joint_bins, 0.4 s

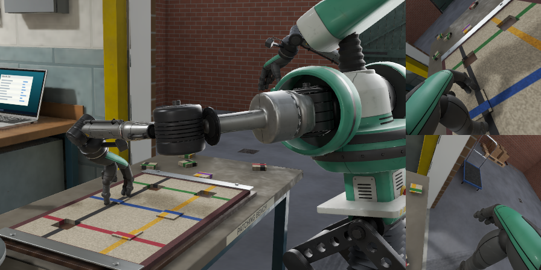R joints 108 73 -69 111 -110 93 -128, 522 -343 1076, 2 -1 -100, 95 -33 2, 96, tips 15 -12 123, 21 106 124, 4 106 125, -13 107 122, -28 104 102. L joints 91 68 -89 75 126 -71 -80, 537 364 838, 1 -2 -100, -23 97 -2, 65, tips 15 -5 124, 24 -85 125, 7 -85 126, -10 -40 66, -22 -39 59. Torso joints 189. Base. Camera -411 1124 1248, 64 -74 -20, -76 -65 2

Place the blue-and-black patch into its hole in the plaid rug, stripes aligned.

128 128 128 128 128 128 128 255 128 128 128 128 128 128 128 128 128 128 128 128 128 128 128 132 129 131 130 126 123 133 164 128 126 128 128 128 128 128 128 128 128 128 128 128 128 128 128 128 128 128
